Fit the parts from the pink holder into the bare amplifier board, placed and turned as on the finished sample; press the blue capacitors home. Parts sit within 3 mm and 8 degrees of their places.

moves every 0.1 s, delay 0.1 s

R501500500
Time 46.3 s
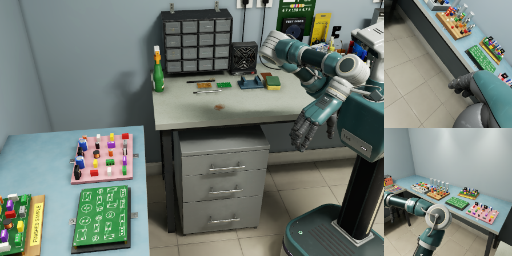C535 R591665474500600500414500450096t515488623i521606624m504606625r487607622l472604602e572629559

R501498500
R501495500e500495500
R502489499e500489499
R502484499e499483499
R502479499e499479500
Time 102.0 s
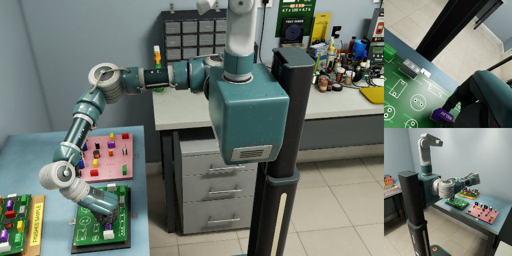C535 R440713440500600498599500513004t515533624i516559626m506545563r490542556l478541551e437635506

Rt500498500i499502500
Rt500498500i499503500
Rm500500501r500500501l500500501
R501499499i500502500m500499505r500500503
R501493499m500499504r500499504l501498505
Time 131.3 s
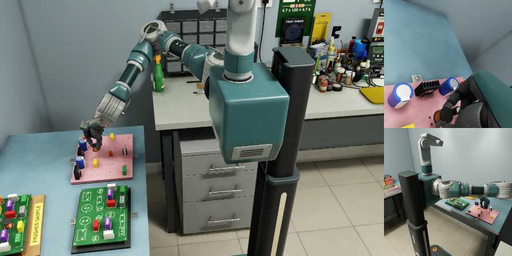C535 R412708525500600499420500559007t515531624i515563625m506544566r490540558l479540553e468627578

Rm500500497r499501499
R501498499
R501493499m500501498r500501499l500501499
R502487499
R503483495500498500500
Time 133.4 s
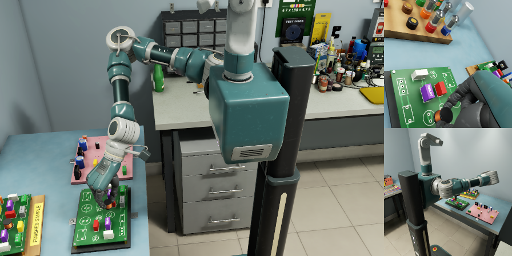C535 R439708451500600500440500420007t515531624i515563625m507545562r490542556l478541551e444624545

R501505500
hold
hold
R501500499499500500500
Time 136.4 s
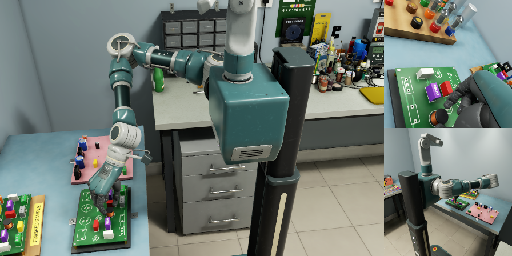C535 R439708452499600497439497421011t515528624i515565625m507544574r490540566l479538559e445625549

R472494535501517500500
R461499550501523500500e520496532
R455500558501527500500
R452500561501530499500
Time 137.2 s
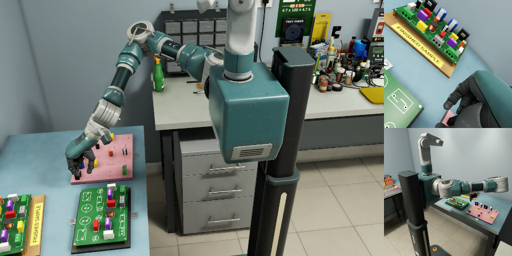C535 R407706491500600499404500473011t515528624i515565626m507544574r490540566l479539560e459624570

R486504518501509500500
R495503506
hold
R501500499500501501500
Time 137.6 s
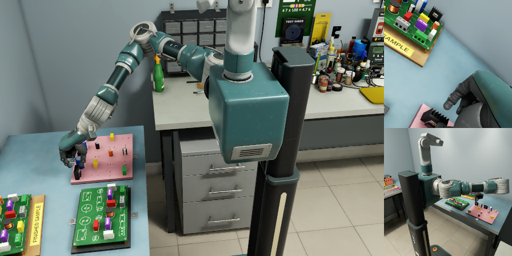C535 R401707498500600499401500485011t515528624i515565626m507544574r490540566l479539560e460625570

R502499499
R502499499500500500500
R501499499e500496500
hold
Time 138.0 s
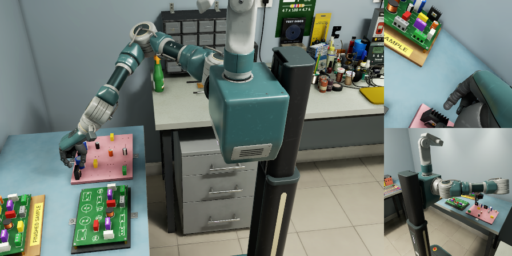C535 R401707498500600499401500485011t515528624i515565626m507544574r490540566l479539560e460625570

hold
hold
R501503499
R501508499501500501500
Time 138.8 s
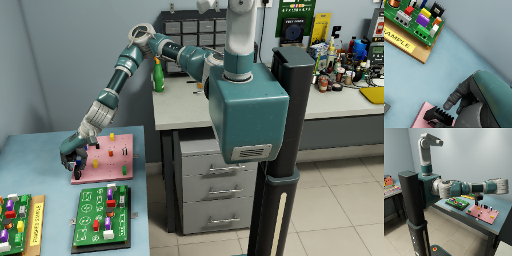C535 R401711498499600500401499485009t515529624i515564626m507544574r490540566l479539560e459626569

Rt500504500i501493500
Rt500504500i501494500
Rt500503499i500495498
Rt501510497i502490496m500500498r500500498l500500498
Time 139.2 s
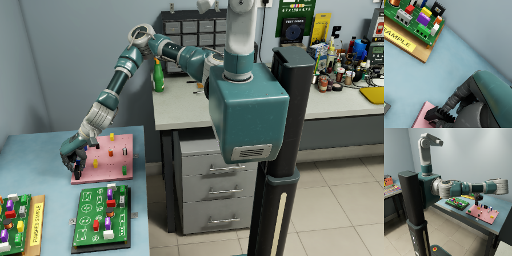C535 R401712497499600500401499485003t515532625i516558626m507544574r490540566l479539560e459627569

Rt502516494i503485493m500500497r500500497
Rt502518494i503484494m500500497l501500497
R501498499m500500497r500500497
R501490499i502483494m500500497r500500497l501501497
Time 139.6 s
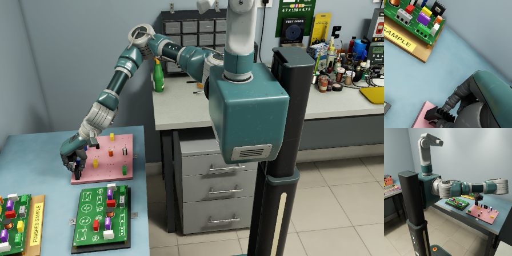C535 R401712497499600500401499485002t515534624i517557625m507544571r490540563l479539557e459627569

R502482498m500500497r500500497
R503476495m500500497r500500497l500500498
R504476489m500500497r500500497l500500498
R507483473500501499500
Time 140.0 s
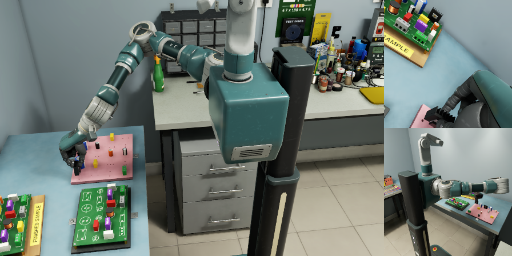C535 R402705497499600500401499485002t515533624i516557626m507544568r490540560l479540554e460625570

R512493457m500500497r500501498l500501498e477495472
R517499442500501499500e469499459
R520500434501501499500e466499449
R521500430500501498500m500501498r499501499l500501499
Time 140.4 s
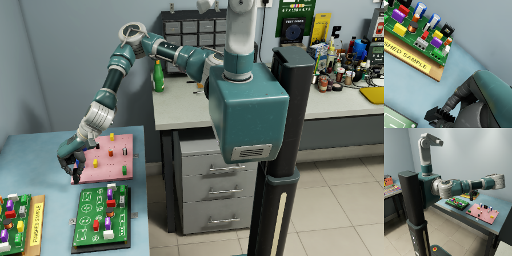C535 R407703479501600500401501487002t515533624i516557626m507544564r491541557l479541552e452622560

R521499429500501498500
R521499430500501499500
R521499432500501499500i503484493r500501499
R519502438500502499500
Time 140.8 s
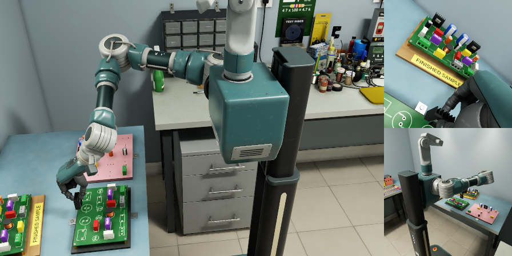C535 R415703451503600501401503488002t515533624i516557626m507545563r490542557l478541551e440624536

R516505447
R511507465
R506506481
R503503493
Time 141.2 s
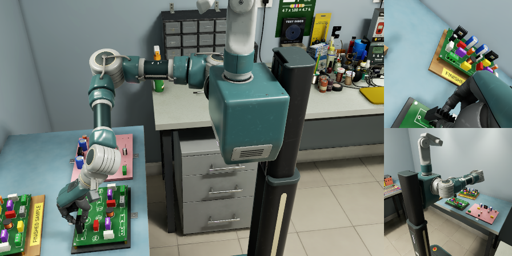C535 R421705432504600501401504490002t515533624i516557625m507545563r490542556l478541551e437628514

hold
R501500499
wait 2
R500500499
R499502499
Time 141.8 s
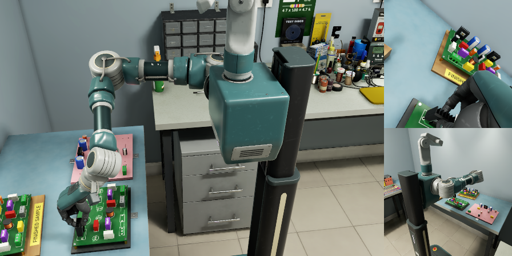C535 R421705432504600500401504490002t515533624i516557625m507545563r490542556l478541551e437628513

R499504499
R501505499
R501505499
R501505499
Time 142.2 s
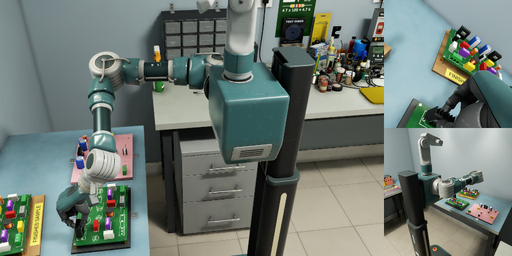C535 R421707432504600500401504490002t515533624i516557625m507545563r490542556l478541551e437629512

R501505500
hold
hold
hold
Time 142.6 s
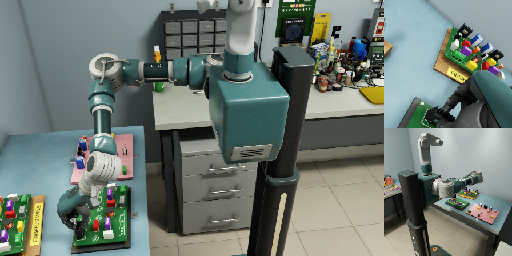C535 R421709432504600500401504490002t515533624i516557625m507545563r490542556l478541551e437630512

Rt502510497i502491497
Rt500501500i500499500
Rt500499500i500501500
Rt500498500i500501500
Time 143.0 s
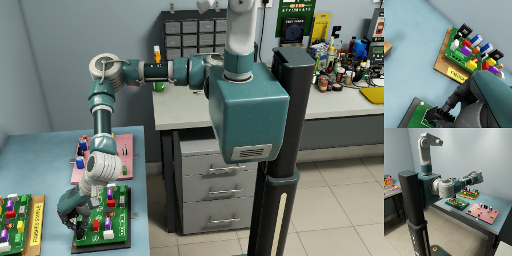C535 R421709432504600500401504490004t515532624i516558626m507545563r490542556l478541551e437630512

R501500499t500498500i500502500
Rt500498500i499502500
Rt500497500i499503500
Rt500498500i499504500m500500502r500499502l500499502
Rt500499500m500499505r500499504
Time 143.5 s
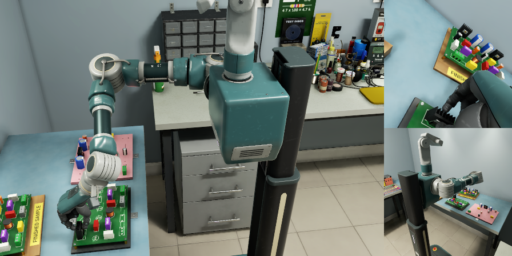C535 R421709432504600500401504490009t515529624i515561626m507545563r490542556l478541551e437630512

Rt500501500m500497506l500498505
R501496499i500501500m499499506r500499506l500499503
R501489499r500499505
R501483501500502500500t500496500i500504500m500501504r500499505l501500502
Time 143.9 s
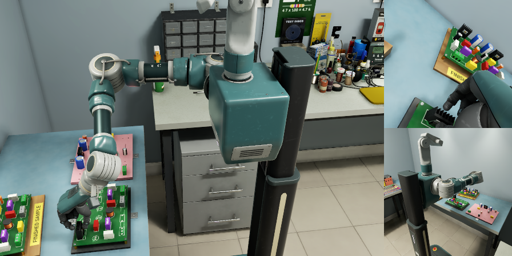C535 R421707432504600500401504490009t515529624i515564626m506543570r490540563l478540556e437629513

R501480506500504500500t500493500i500507500m500500502r500500502
R500483517500510500500m500500502r500500502
R498491535500519501500m500500502l500500502
R497497553500529501500
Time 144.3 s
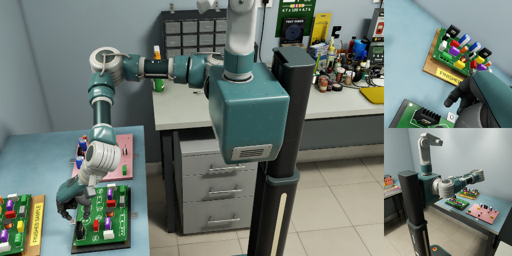C535 R420701439504600500400504503019t515523624i515571626m506543573r490540566l479539558e437626517

R496500567500536501500e505499536
R495500574501540501500l500500501
R495500576501542500500
R495499576501542500500
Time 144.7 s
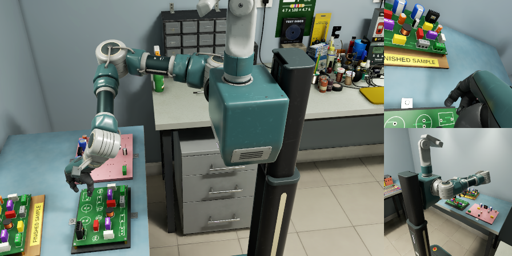C535 R417701467502600498415503553020t515522624i515571626m506543574r490540566l478539559e439626533

R496500576502542500500
R496501576502542501500
R495502574502541501500e517500537
R496507566502536500500e515495529
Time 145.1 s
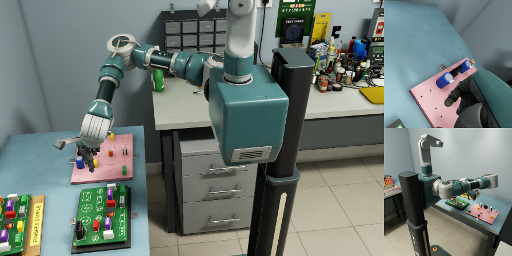C535 R415701493500600498452502588020t515522624i515571626m506543574r490540566l478539559e444627546

R497516550502527500500e510499518
R499524531501518500500
R500524515
R501517505500503500500
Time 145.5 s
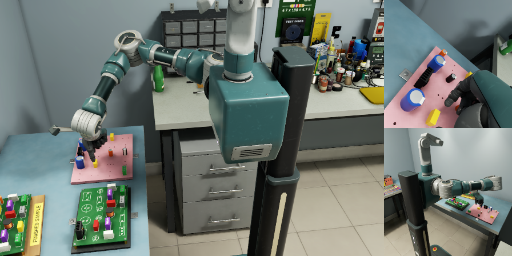C535 R413709512500600499485501599020t515522624i515571626m506543574r490540566l478539560e449629556

R501508500
hold
hold
hold
R501503499
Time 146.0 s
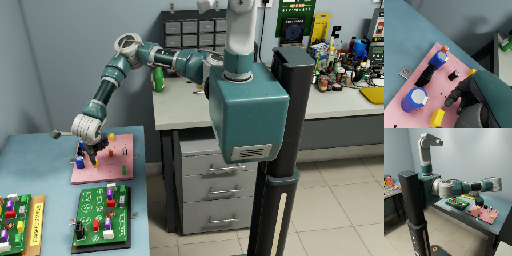C535 R413712512500600499486501599020t515522624i515571626m506543574r490540566l478539560e449630555

R501508499501500501500
R501511500
R501510500t500503500i499496500
R501507500t501505500i500493500
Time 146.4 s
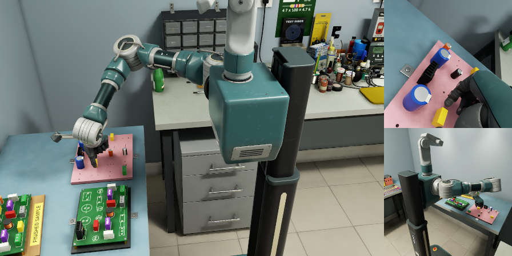C535 R413715512500600500486500599020t515522624i515571626m506543574r490540566l478539560e448632555

R501504499t500505500
Rt500505500i501493499
Rt500501500
Rt501505499i501492498r500500499
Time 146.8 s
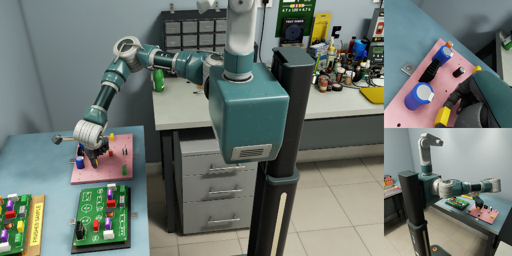C535 R413717512499600500486500599012t515526625i516565626m506543574r490540566l478539560e448633554

Rt501512496i501487496m500500497r500500497l501500497
Rt502518495i503482494
R501495499i503483494m500500497r500500497
R501486499i503483494m500500497r500500497l501500498
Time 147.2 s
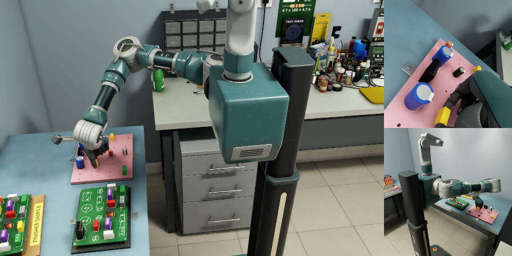C535 R413716512500600500486500599010t515528624i516563625m507543571r490540563l479539557e448633554

R502479496m500500497r500500497l500500498
R503476492m500500497r500500497l500500498
R507482478m500500497r500500497l500500498
R512490458e484497472
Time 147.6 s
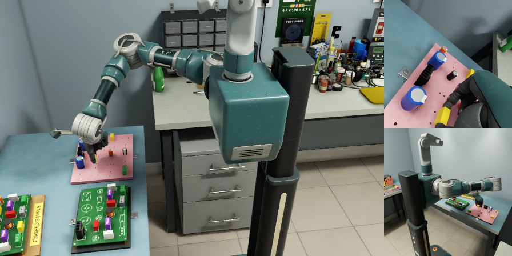C535 R414709511499600500486500599010t515528624i516563625m507544568r490540560l479539555e448630555

R517498438m500500497r500501497l500501498
R521500425
R522501423
R521503430t502517495m500501498r499501499l500501499
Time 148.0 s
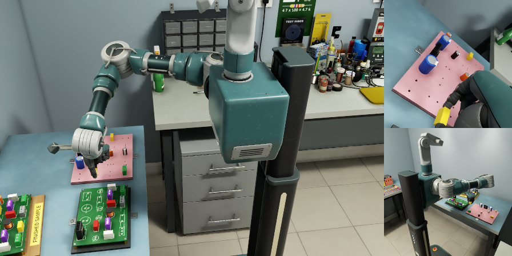C535 R421708486499600500485500599010t515528624i516563625m507544565r491541557l479540552e441631538

R516505447499500500500
R511506468
R505504485r500502499l500501499
R502502495
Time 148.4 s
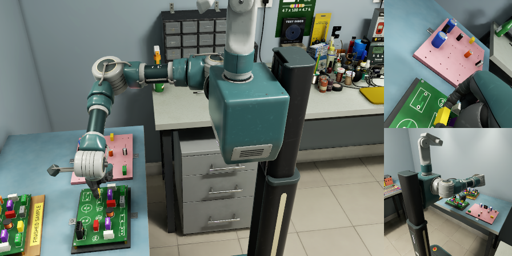C535 R427710467500600500486500599011t515528624i516563625m507545563r490541557l478541552e437635519

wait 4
R501500500
hold
hold
hold
R502500500
R502502501500502501500e500498501
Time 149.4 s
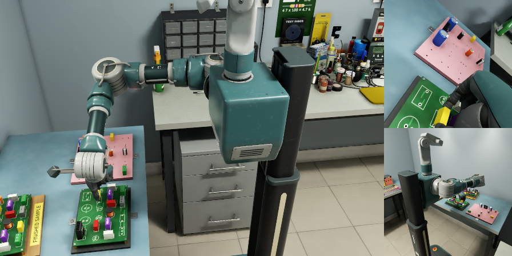C535 R427710467500600499485501599011t515528624i516563625m507545563r490543556l478542551e437636518

R502503501e499493497
R501504500e499492496
R501505499e500496496
R501505499500501500500e500497498
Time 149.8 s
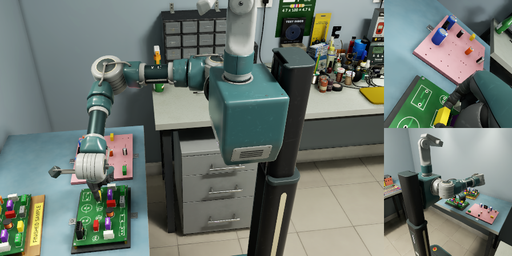C535 R427712467499600499487500599011t515528624i516563625m507545563r490543556l478542551e437634517

R502506500e500497498
R501503500e499497498
Re500501500
R501500499
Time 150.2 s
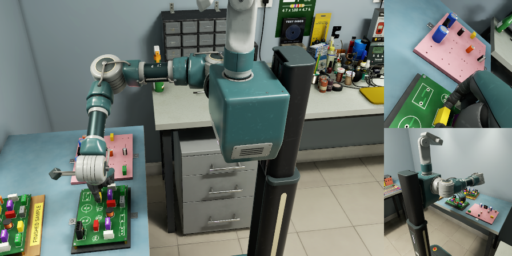C535 R427713467499600499488501599011t515528624i516563625m507545563r490543556l478542551e437632516

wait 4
Rt502515496i502486496
Rt501506499i501494499
Rt500499500i500501500
hold
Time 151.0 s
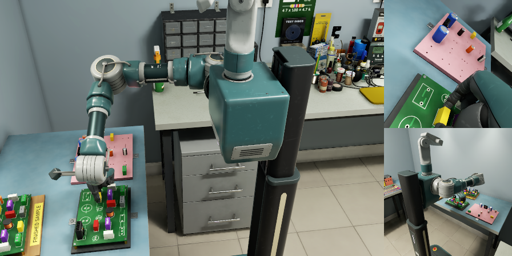C535 R427713467499600499488501599012t516527624i516564626m507545563r490543556l478542551e437633516

Rt500498500i500501500
Rt500498500i500502500
Rt500496500i500505500m500500501
Rt500496500i500505500m500499505r500499502l500500503
Rt500498500m500498507r500498506l501498505
Ri499502500m500499507r500498505l501497506
